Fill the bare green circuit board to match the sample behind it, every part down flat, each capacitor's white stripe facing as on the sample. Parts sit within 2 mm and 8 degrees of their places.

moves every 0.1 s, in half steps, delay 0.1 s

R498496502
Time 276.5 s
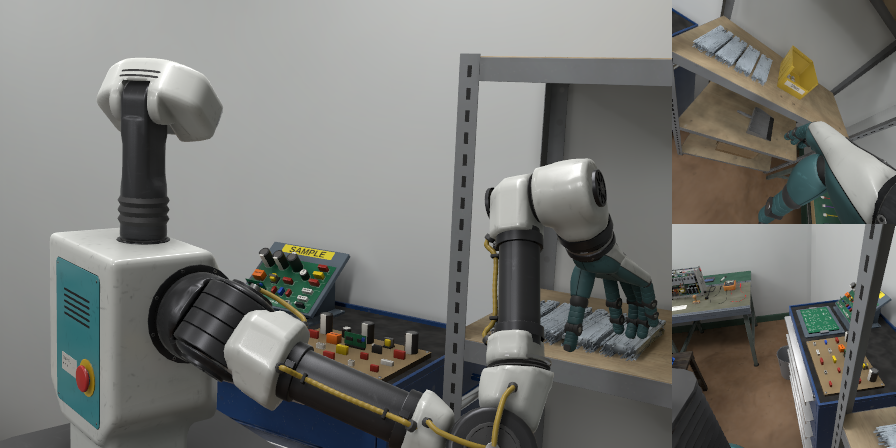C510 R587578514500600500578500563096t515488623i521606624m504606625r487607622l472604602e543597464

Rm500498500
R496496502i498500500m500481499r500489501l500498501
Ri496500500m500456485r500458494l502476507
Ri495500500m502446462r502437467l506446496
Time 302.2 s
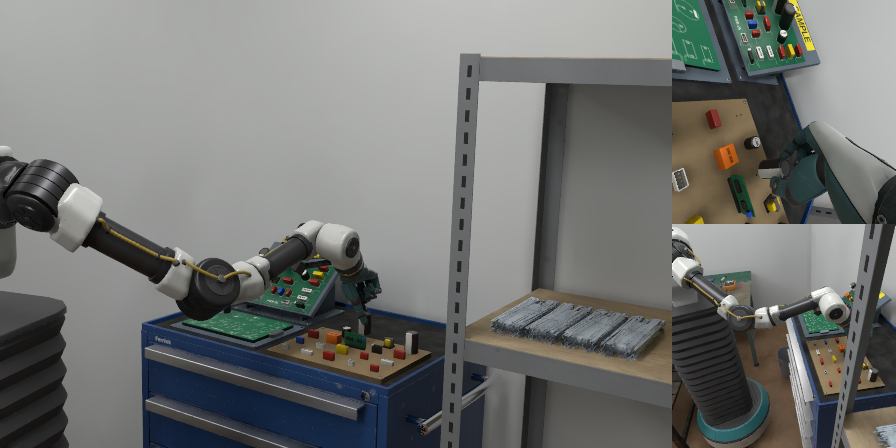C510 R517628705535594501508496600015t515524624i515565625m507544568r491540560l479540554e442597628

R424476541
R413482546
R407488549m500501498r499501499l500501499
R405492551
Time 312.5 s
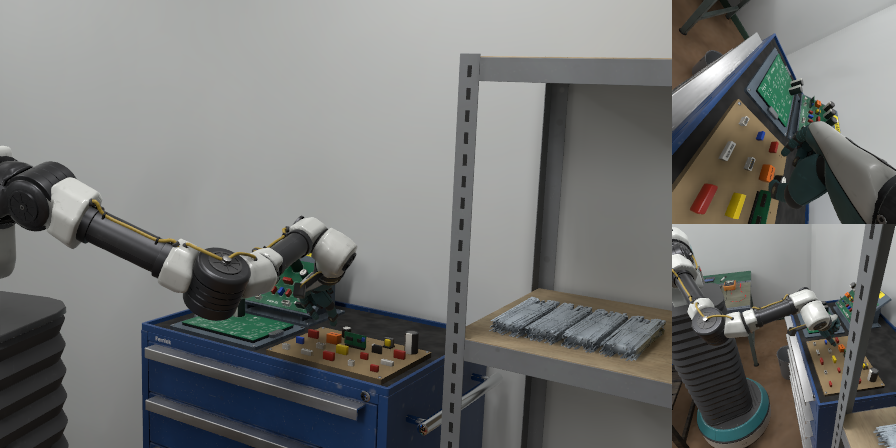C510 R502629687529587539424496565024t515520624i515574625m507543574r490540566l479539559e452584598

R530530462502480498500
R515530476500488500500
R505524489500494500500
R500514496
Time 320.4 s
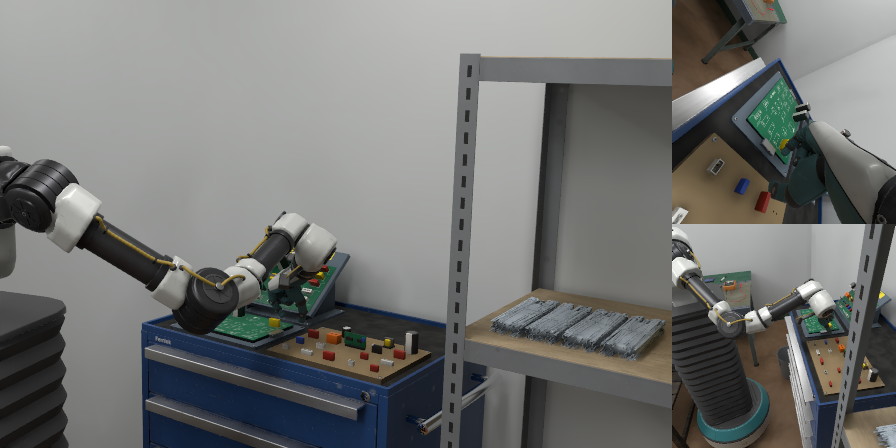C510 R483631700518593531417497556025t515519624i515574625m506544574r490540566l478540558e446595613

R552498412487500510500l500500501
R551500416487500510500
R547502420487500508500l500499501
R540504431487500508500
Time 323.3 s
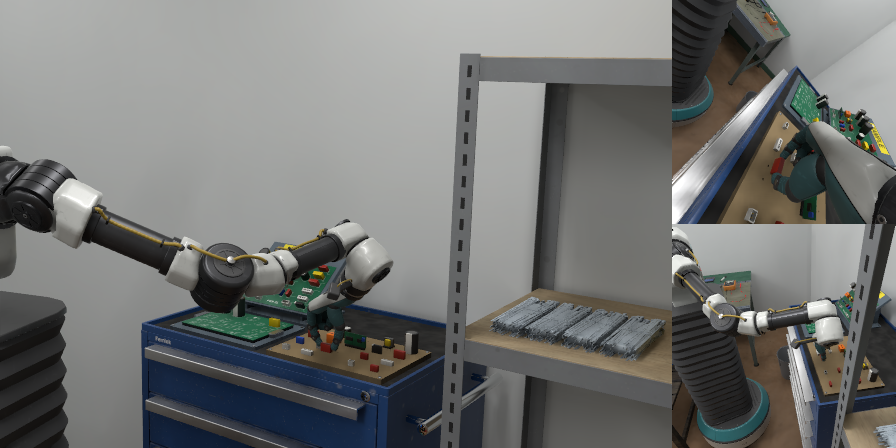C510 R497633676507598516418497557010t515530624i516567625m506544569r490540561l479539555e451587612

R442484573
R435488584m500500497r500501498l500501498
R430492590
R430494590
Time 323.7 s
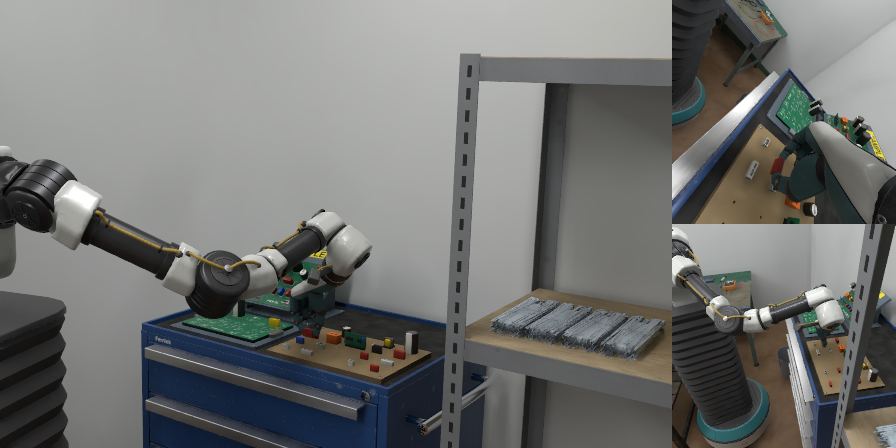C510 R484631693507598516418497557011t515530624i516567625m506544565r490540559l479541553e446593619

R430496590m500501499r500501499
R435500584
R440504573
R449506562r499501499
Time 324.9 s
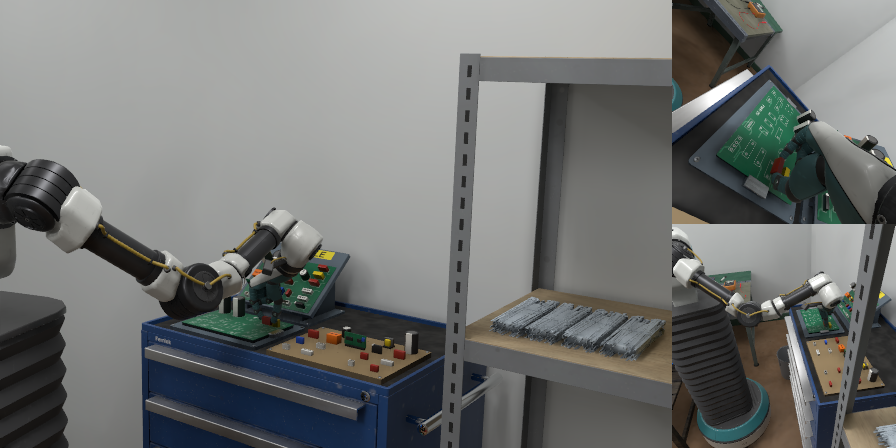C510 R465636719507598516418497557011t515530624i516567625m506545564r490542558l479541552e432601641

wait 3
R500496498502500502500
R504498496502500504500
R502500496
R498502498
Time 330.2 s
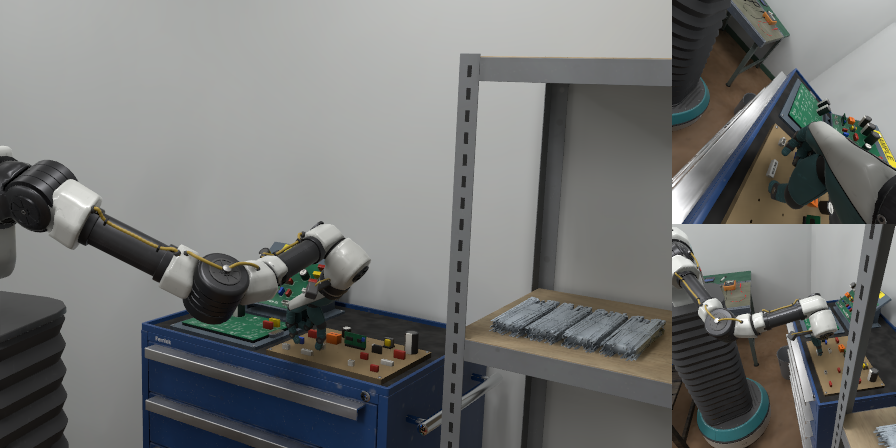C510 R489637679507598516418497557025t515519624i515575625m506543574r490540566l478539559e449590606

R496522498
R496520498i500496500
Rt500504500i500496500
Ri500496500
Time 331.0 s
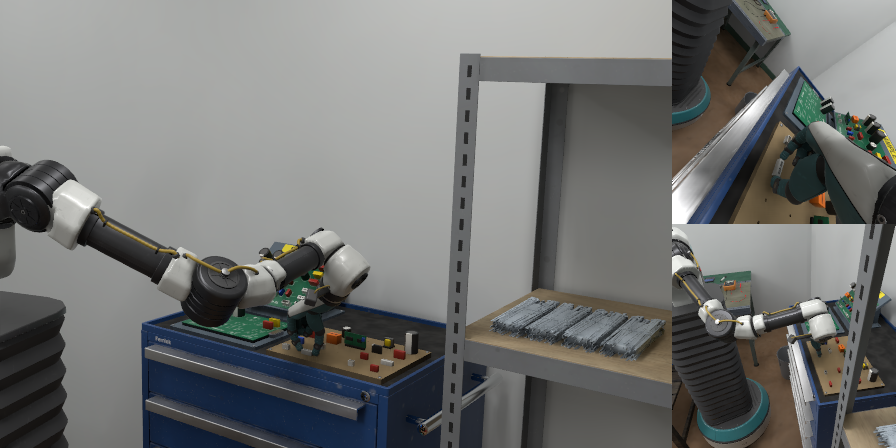C510 R489641679507598516418497557013t514526625i515566626m506543574r490540566l478539559e448591607

Rt501502499i500498499
Rt501506498i501495498m500500498r500500498l501500499
Rt501507498i501494498m500500497r500500497l501500497
Rm500500497
R496496500m500500497r500500497l500500497
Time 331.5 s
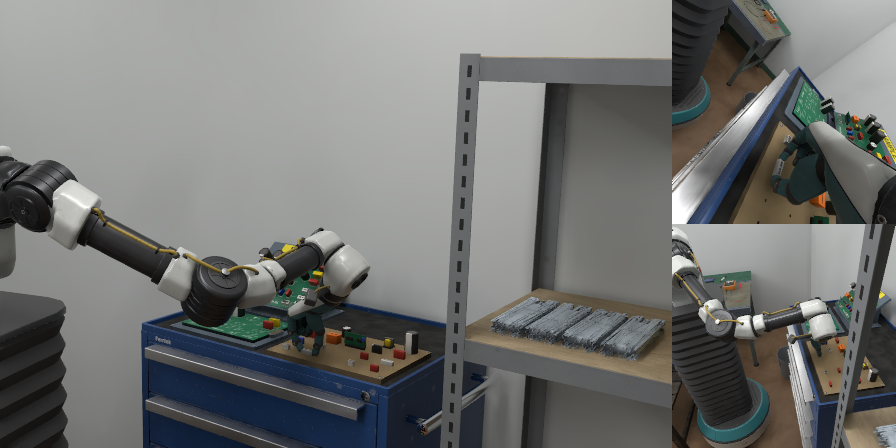C510 R489641679507598516418497557013t514527624i515565625m507543572r491540564l479539557e448591607

R496490500m500500497r500500497
R496480502t501507499m500500497l500501498
R491470507t501505500i500497500m500500497r499501498
R480464516
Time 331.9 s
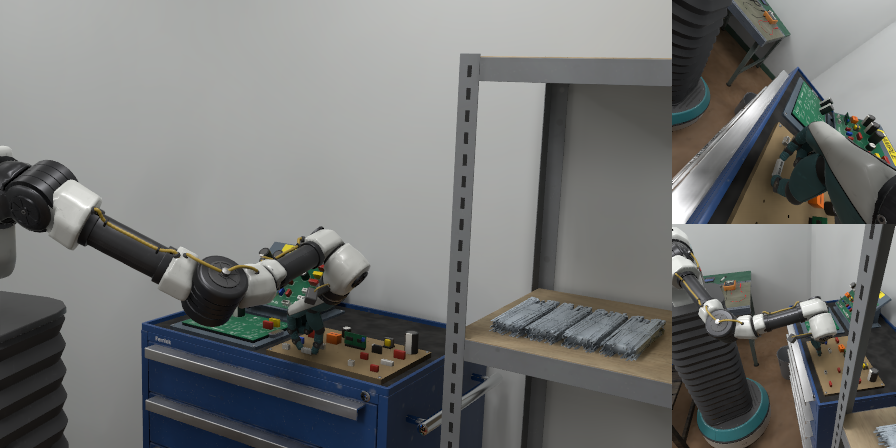C510 R488639680507598516418497557012t515527624i515565625m507544568r491540560l479540555e449590607

R461468531t501504499
R447476546m500500501r500501500
R432484560
R425488569
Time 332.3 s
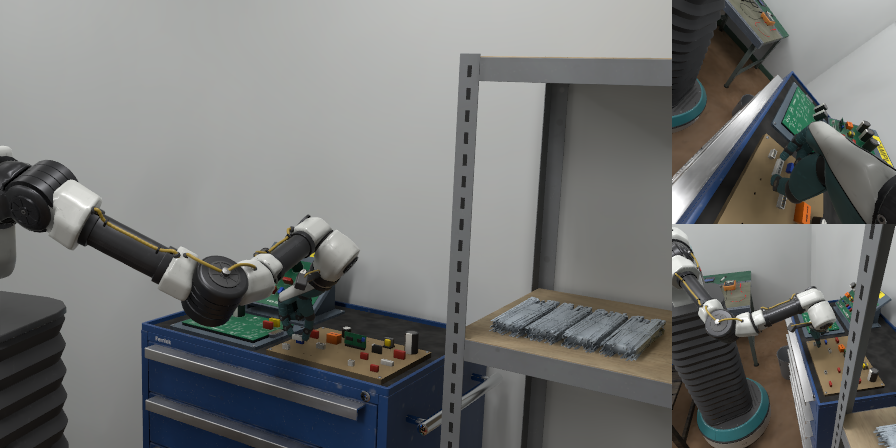C510 R480633687507598516418497557012t515527624i515566626m507544567r490541560l479540554e447593609

R424494571
R425498569
R433502562
R442504553502500500500t499503500i501495499r500500501l500500501
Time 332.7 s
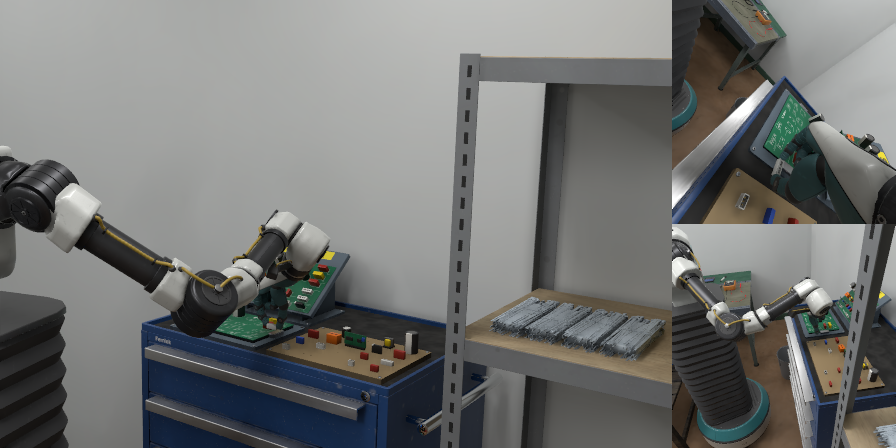C510 R465633701507598516418497557012t515528624i515566626m507544568r490542560l479540554e440603619

R454510539
R465512528
R478512517
R489510507
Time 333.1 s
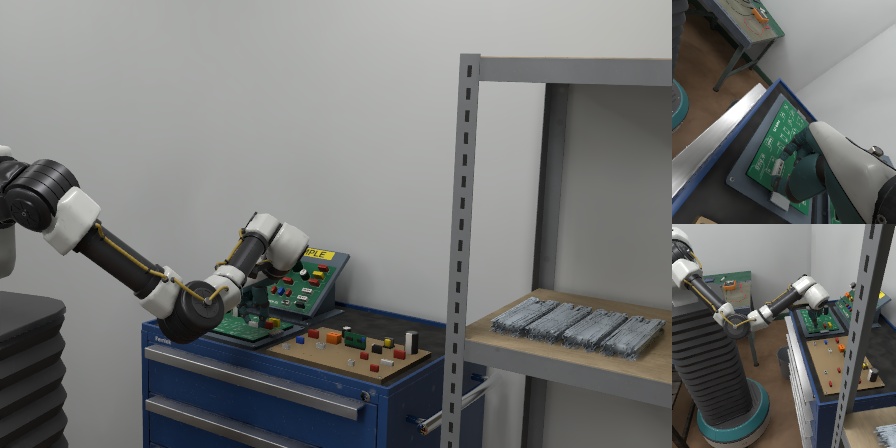C510 R456636710507598516418496557013t514527625i515565626m507544568r490541561l478540555e434607626

R496506500
hold
hold
hold
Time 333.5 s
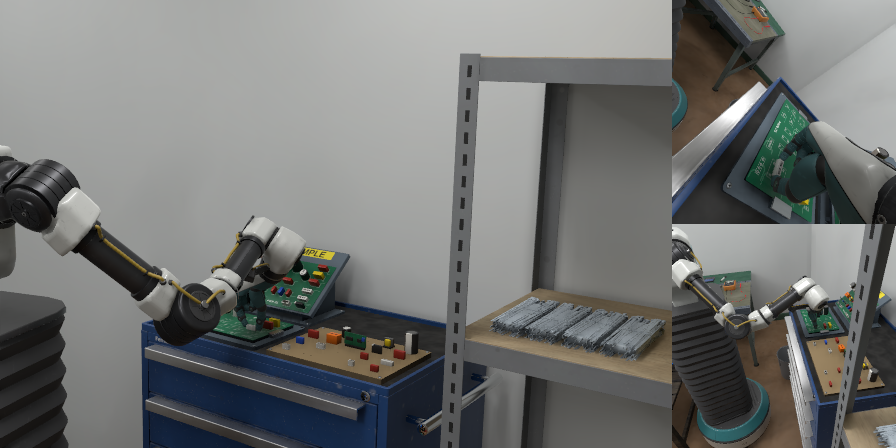C510 R456637710507598517418496557013t514527625i515565626m507544568r490541561l478540555e433608626

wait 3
R498498498498502500500t501505499
R496498496498504502500
hold
R498500498
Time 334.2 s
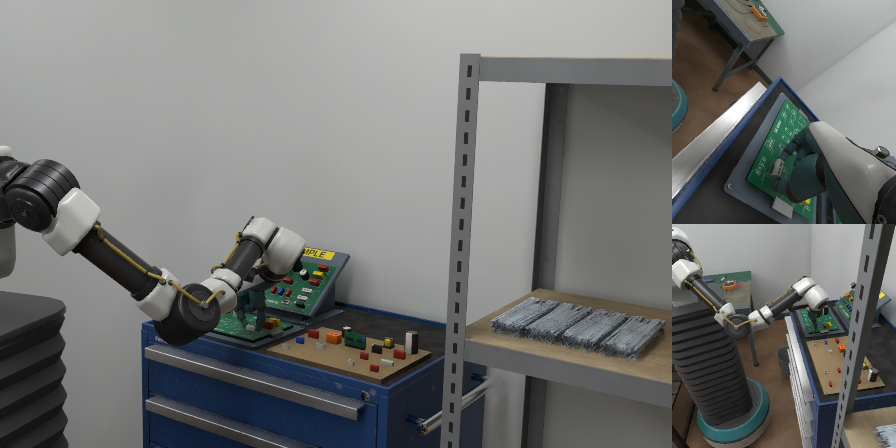C510 R456638710506599516419496558012t514527625i515566626m507544568r490541561l478540555e433608625

hold
R498502500
R496500498
R496498498
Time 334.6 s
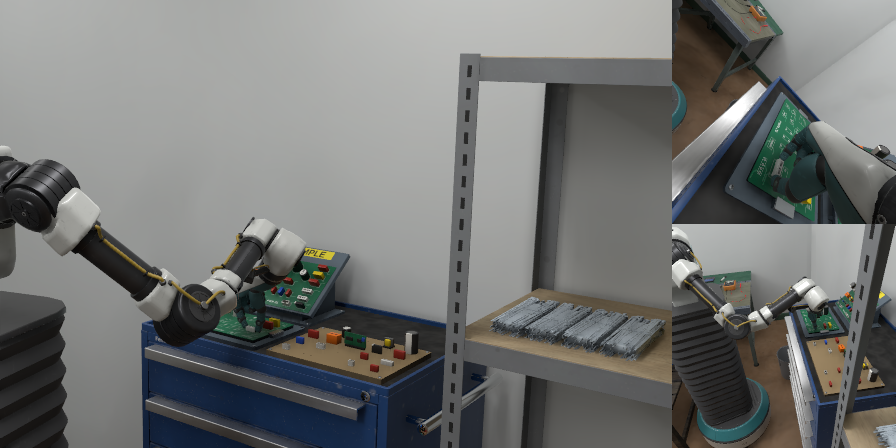C510 R456639710506599516419496558012t514527625i515566626m507544568r490541561l478540555e433608625

hold
hold
R498500498
R498502498
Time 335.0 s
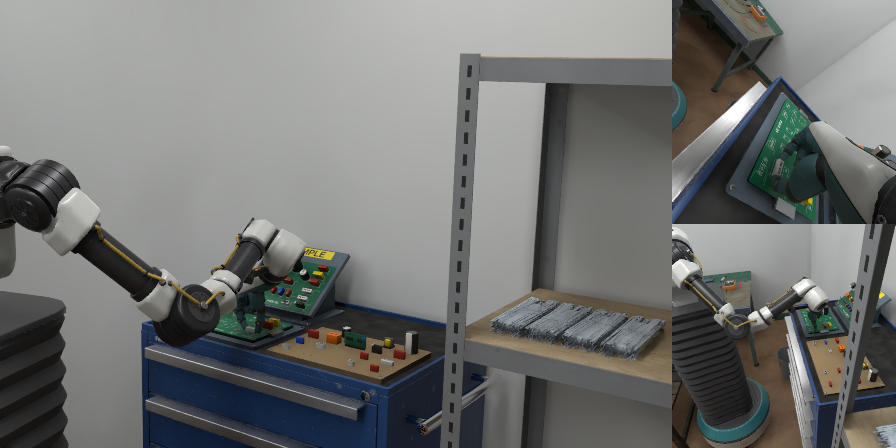C510 R456639710506599516419496558012t514527625i515566626m507544568r490541561l478540555e433608625

R498502498
hold
hold
hold
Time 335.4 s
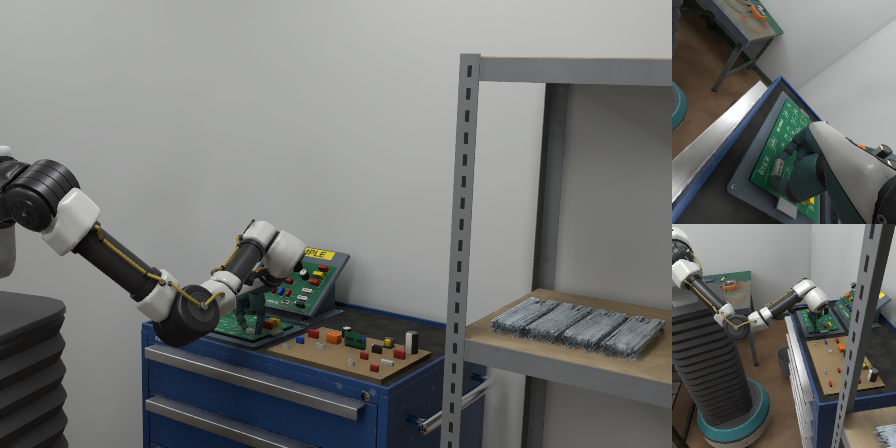C510 R456639710506599516419496558012t514527625i515566626m507544568r490541561l478540555e433608625

Rt500502499i500498499
R496494500t501500500i500499500
Rt500498500i500502500
R498494498t500496500i500504500
R500490498t500495500i500505500
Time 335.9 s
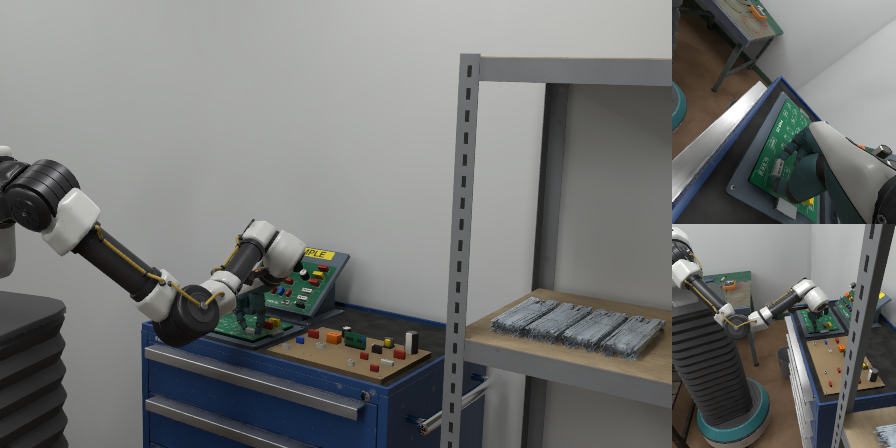C510 R456639710506599516419496558016t515525625i515568626m507544568r490541561l478540555e433608625

R502482496t500497500m500500502r500500502l500500501
R511474493m500500504l500499502
R523472487m500500504r500500502l501499503
R542476479t501501500m499500504r500500502
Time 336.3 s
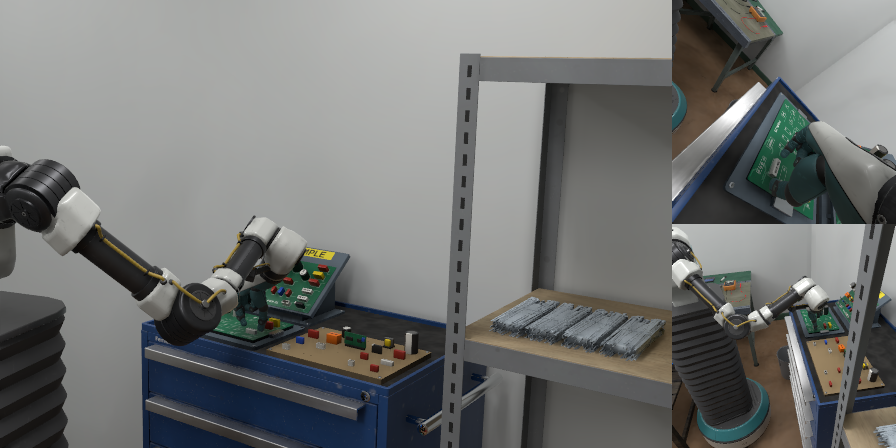C510 R458636709506599516419496558021t514522625i515571626m507543571r490541562l478540557e436606625

R557482473i500499500r500500502
R573488466500498498500l500500502
R578494463m500500501r500499501
R571500466500498498500r500499501l500500501
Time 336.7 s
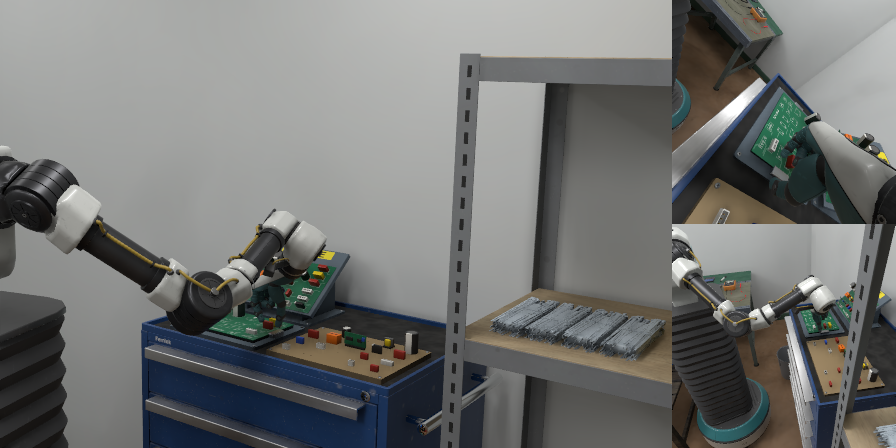C510 R473633702507599516418496558019t515523625i515571626m506543574r490541565l479539560e442599624

R559502471r500499501
R542506479502498498500
R527510487
R511512493500500500500
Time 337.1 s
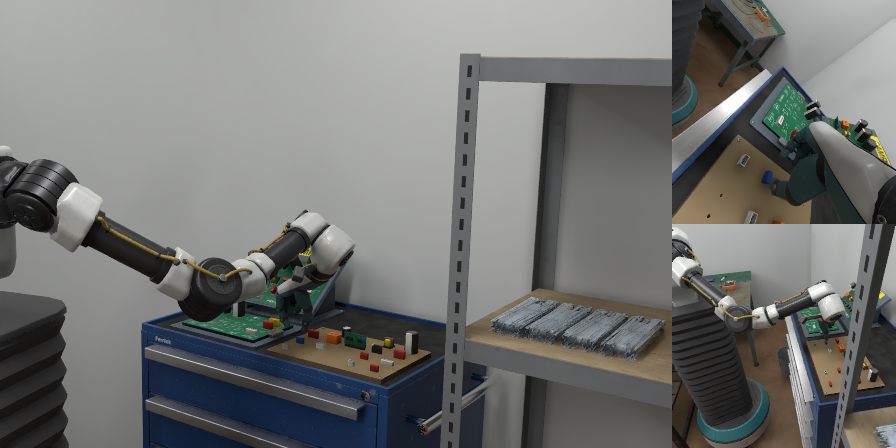C510 R483635698507598517418496557019t515523625i515571626m506543574r490540566l479539560e444595626

R502508496
hold
hold
hold
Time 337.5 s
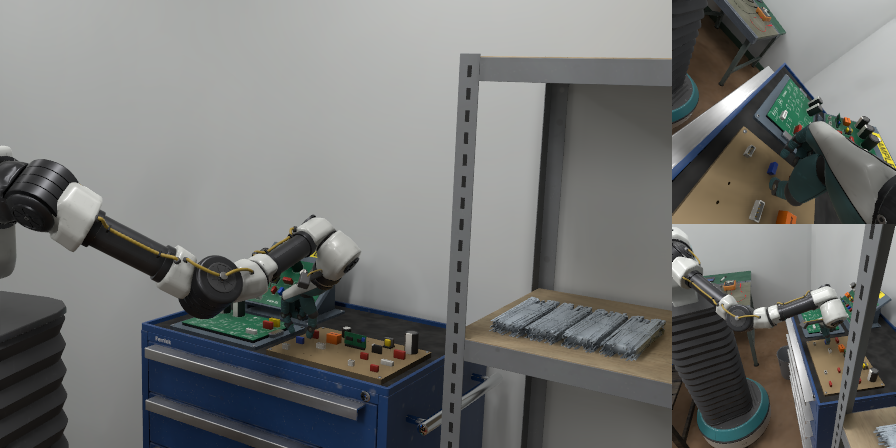C510 R484637697507598516418496557019t515523625i515571626m506543574r490540566l479539560e444595626

R496510498t500506500i500494500
R496520498
R496516498t500505500i500494500
Rt500505500i500494500
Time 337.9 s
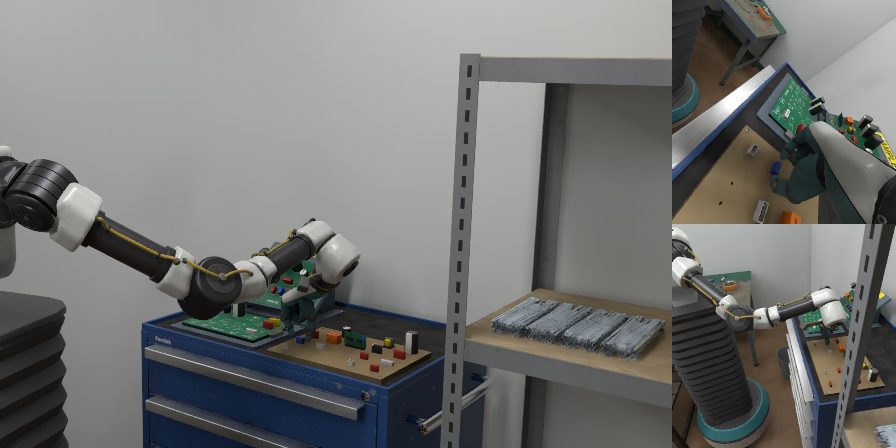C510 R484640697507598516418496557011t515528625i515565626m506543574r490540566l479539560e443596627

Ri500494500
Rt499505500i500493500
Rt499501499i500497499
R498496498t500506498i501494498m500500499r500500499l500500499
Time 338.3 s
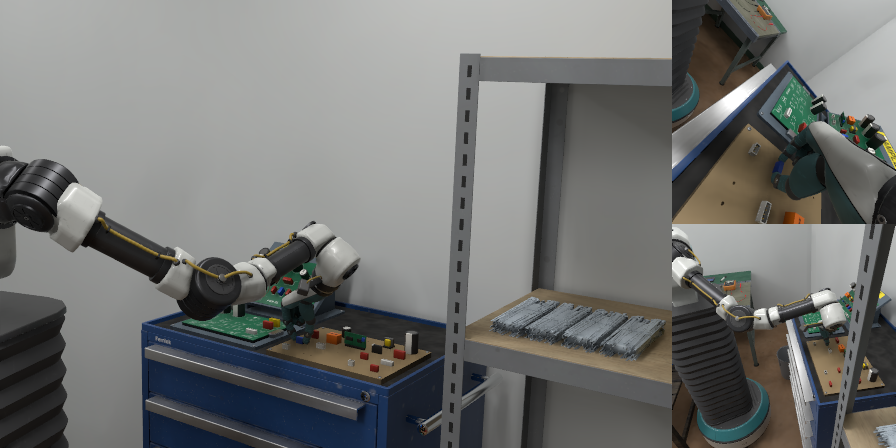C510 R484640697507598516418496557006t515531625i515561626m506543574r490540566l479539560e443596627

Rt501508497i501493497m500500497r500500497l501500497
Ri501493498
Rm500500497r500500497l501500497
R496494498t501507499m500500497r500500497
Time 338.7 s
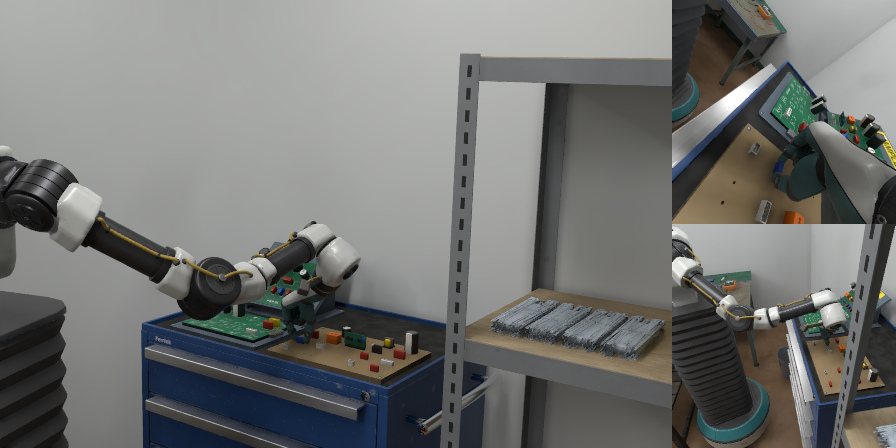C510 R484640697507598516418496557005t515531624i516560626m506544572r490540563l479539557e443596627

R496488498m500500497r500500497l500500498
R496480498
R490474503500508498500m500500497r500501498l500501498
R483470508500516498500
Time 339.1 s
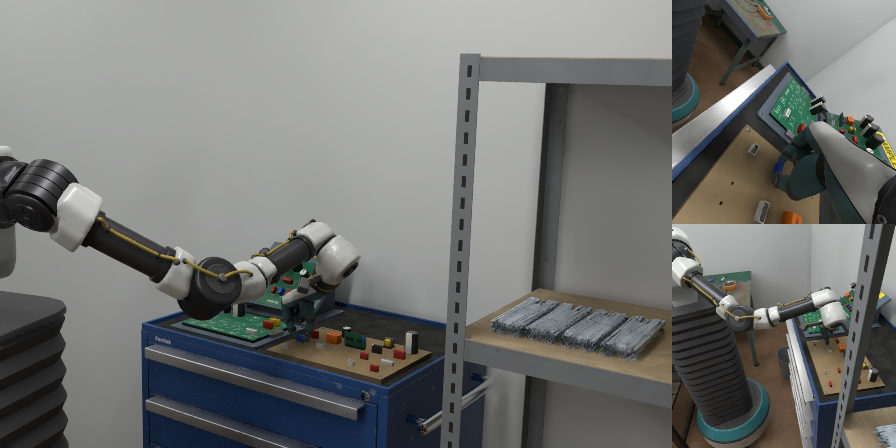C510 R484638698508598516419497559006t515531625i516560626m506544568r490540560l479540554e443596625

R471474511500526500500
R464480516500534500500m500500498r499501499l500501499
R456484521500542500500
R451486526502548500500
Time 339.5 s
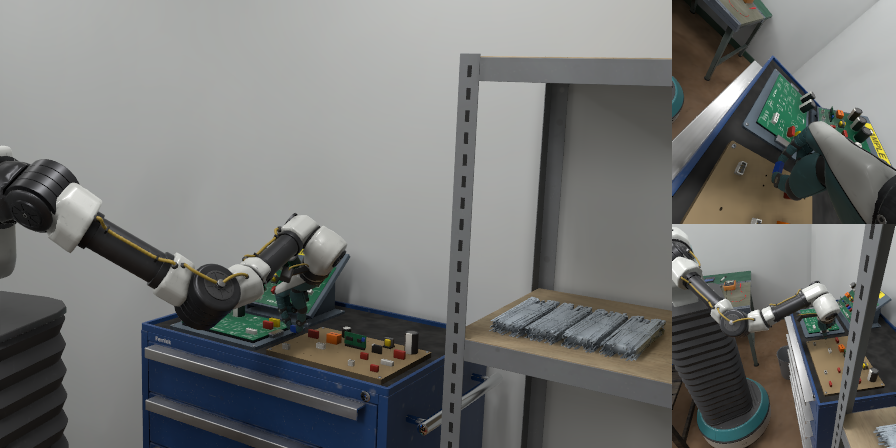C510 R478634701512598513435498576006t515531625i516560626m506544566r490541558l478541553e443599616

R447490528502552500500
R447494528500554502500
R447494530500554502500
R447496530500554500500
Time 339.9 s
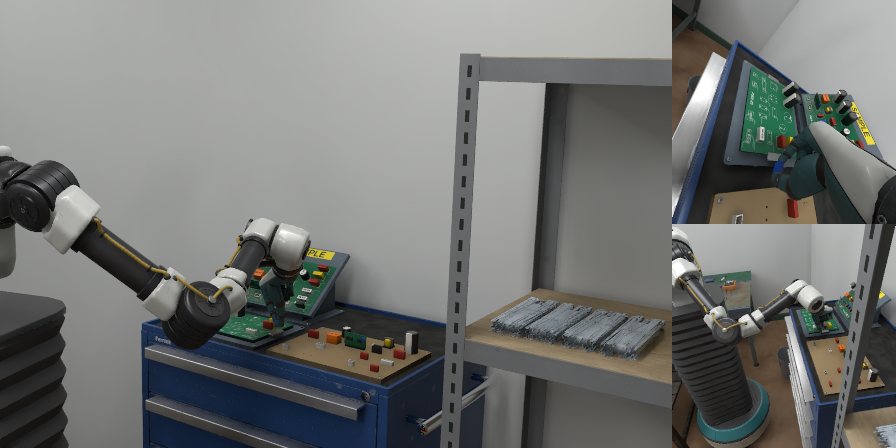C510 R469633706515598509463497593006t515531625i516560626m506544565r490541558l478541553e436608613

R447496530500554500500
R449498530500554500500
R449498530500554498500
R451500530500554498500
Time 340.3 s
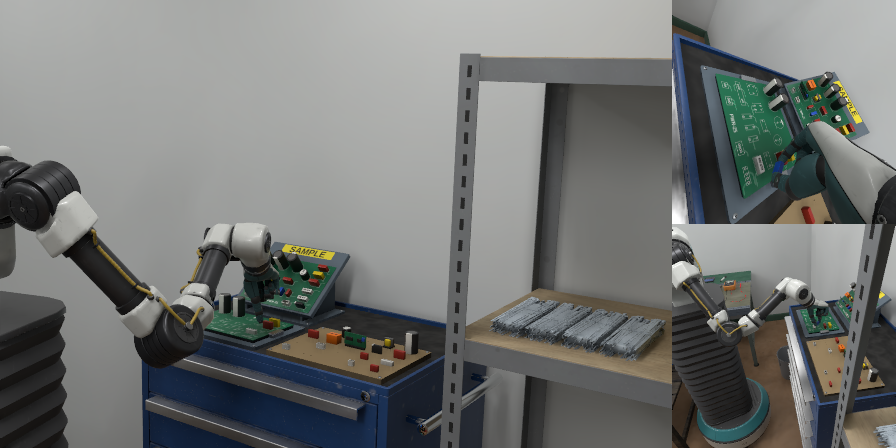C510 R458633712517599503501496600006t515531625i516560626m506544565r490541558l478541553e419620623

R451500530500552498500
R453502525498550498500
R458504523498544498500
R464506520498538500500
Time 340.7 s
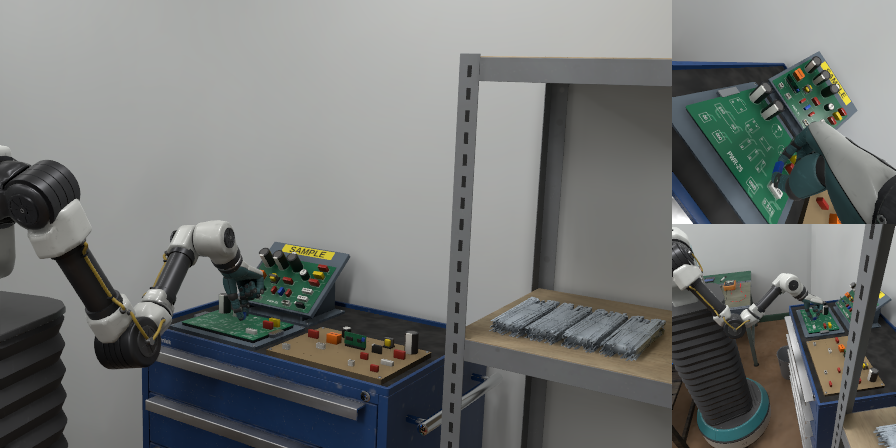C510 R448634719517598496541497591006t515531625i516560626m506544565r490541558l478541553e397625638

R472506515500530498500
R479508510500522498500
R487510506500514500500
R492508503500508500500
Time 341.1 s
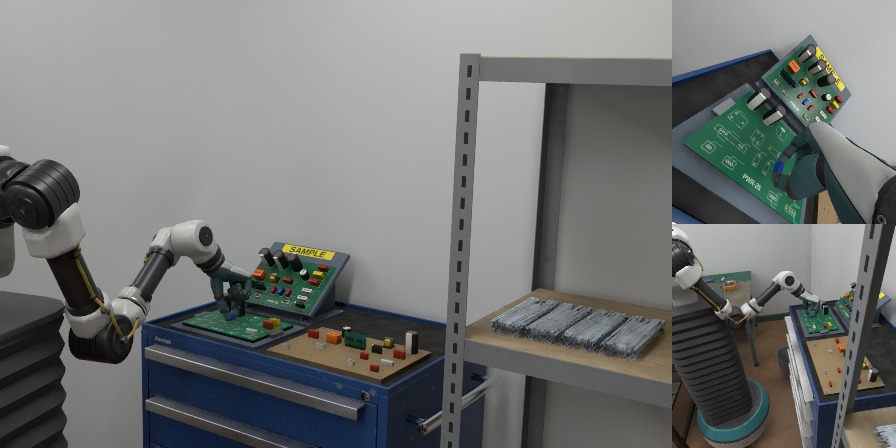C510 R443636721516598493555497583006t515531625i516560626m506544565r490541558l478541553e388625643

R494506501
hold
hold
hold
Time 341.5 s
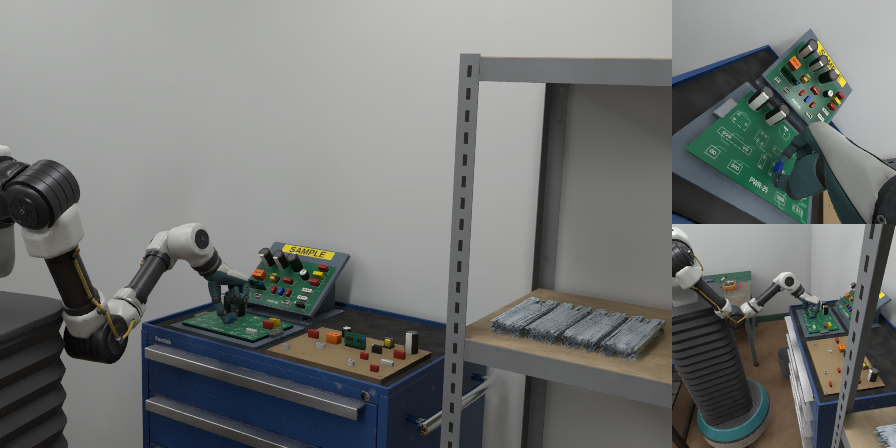C510 R443637721516598493557497582006t515531625i516560626m506544565r490541558l478541553e387625643

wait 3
Rt502507498r500501500
hold
R498498500500502500500
hold
